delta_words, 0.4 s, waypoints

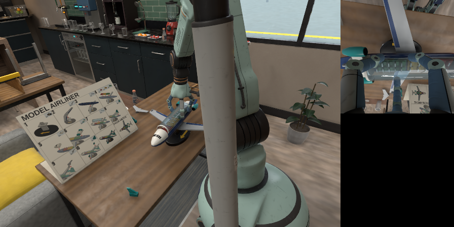R 25 499 787, -1 100 0, -87 -1 -50, 66, tips 0 -40 146, 33 16 146, -40 23 147. Base. Camera 631, -3 54 84, 100 5 0

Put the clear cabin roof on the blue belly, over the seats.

R down 13 tipaway 0 close 15t500506499i492498498m513493498 B500500500
